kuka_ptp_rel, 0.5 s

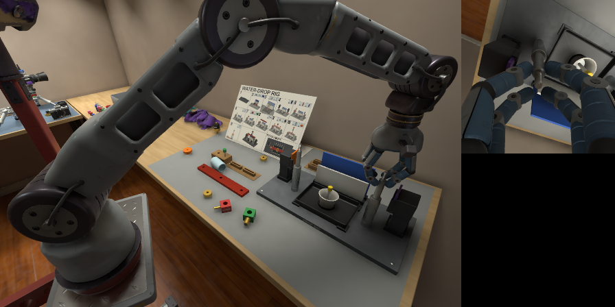R joints 12 47 65 0 68 -151, 991 -143 938, 1 0 -100, -76 65 -1, 12, tips 18 -13 147, 18 15 147, -18 11 147, -18 -13 147. Torso joints 353. Base. Camera 489 -401 1291, 30 80 -52, 92 -38 -6

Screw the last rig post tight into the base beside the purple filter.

PTP_REL {A1 -0.09, A2 -0.39, A3 0.77, A4 0.17, A5 -0.35, A6 -9.02}
GRIP(0.8)
SET_thumb({thumb_x 0.1, thumb_y 5.1, thumb_z -3.1})
SET_index({index_x 0.0, index_y -10.4, index_z -4.5})
SET_middle({middle_x 0.0, middle_y -14.4, middle_z -5.7})
SET_ring({ring_x 0.0, ring_y 14.5, ring_z -5.5})
